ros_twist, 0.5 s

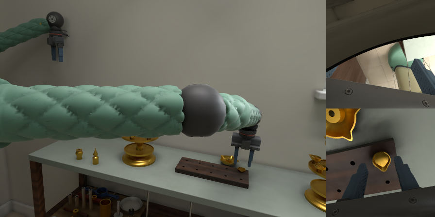R 998 -438 65, 0 0 -100, 49 -87 0, 45. L 562 521 431, 0 0 -100, 0 -100 0, 110. Base. Camera 150 -852 500, 65 72 -24, 75 -66 6

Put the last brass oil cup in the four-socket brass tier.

right_twist: {linear: {x: -0.001, y: -0.003, z: -0.051}, angular: {x: 0.00, y: 0.00, z: 0.00}}
right_gripper: {position: 0.045}
left_twist: {linear: {x: 0.000, y: 0.000, z: 0.000}, angular: {x: 0.00, y: 0.00, z: 0.00}}
left_gripper: {position: 0.110}
cmd_vel: {linear: {x: 0.000, y: 0.000}, angular: {z: 0.000}}
